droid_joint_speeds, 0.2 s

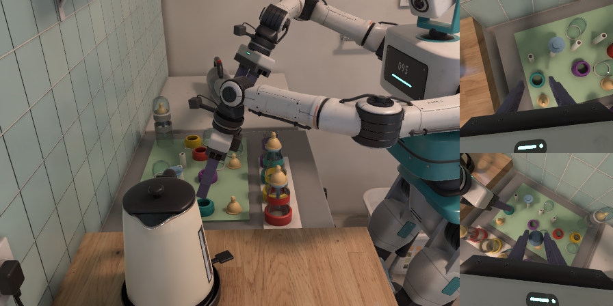R joints 116 35 -100 98 -92 72 51, 574 -112 207, 49 12 -86, 25 -97 1, 41. L joints 93 13 -89 56 -97 75 27, 673 77 89, 32 -10 -94, -30 -96 0, 67. Torso joints 326. Base. Camera 738 1024 679, -12 -87 -47, -99 16 -4

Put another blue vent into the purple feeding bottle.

[0.22, 0.45, 0.04, 0.99, -0.01, 0.13, 0.52, 0.73, -0.13, -0.20, -0.05, -0.34, -0.05, -0.11, 0.01, 0.48, 0.003, 0.000, 0.000, 0.00]
